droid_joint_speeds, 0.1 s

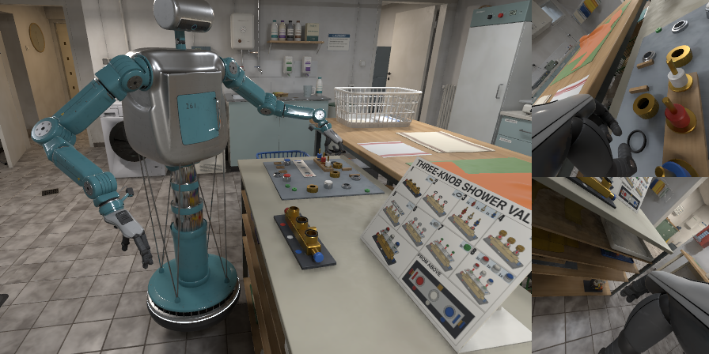R joints -28 48 10 102 45 -36 5, 331 -461 798, 0 0 -100, 100 0 0, 96, tips 15 -12 123, 21 106 124, 4 106 125. L joints 15 52 8 53 72 -52 -41, 429 637 848, 0 0 -100, -100 -3 0, 6, tips 18 -32 107, 18 -63 108, 6 -43 74. Torso joints 376. Base. Camera 1086 -865 1337, -55 75 -36, 81 59 1

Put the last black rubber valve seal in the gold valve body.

[0.00, 0.00, 0.00, 0.00, 0.00, 0.00, 0.00, 0.00, 0.000, 0.000, 0.000, 0.000, 0.000, 0.000, 0.000, 0.000, 0.000, 0.04, -0.10, -0.02, -0.16, 0.01, 0.10, -0.16, 0.93, 0.000, 0.000, 0.000, 0.000, 0.000, 0.000, 0.000, 0.000, 0.000, 0.000, 0.000, 0.000, 0.00]
